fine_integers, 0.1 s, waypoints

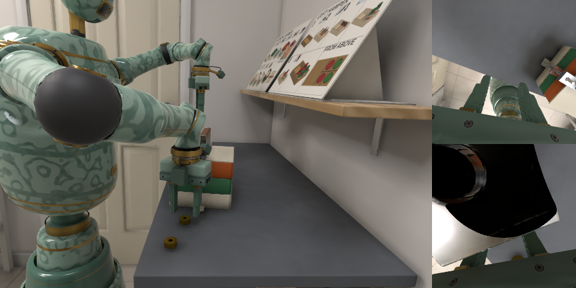R 386 -215 40, 0 0 -100, 94 -34 0, 46. L 413 213 240, 0 -1 -100, 17 -99 0, 44. Base. Camera 415 -803 335, 6 97 -22, 100 -6 4
38572,-21536,4023,25650,18087,-8,4643,41329,21346,24018,31247,2688,-73,4385,0,0,0

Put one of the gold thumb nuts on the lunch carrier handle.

38384,-21325,1823,25728,17979,-22,4643,41379,21344,24055,31247,2687,-76,4384,1,-53,5
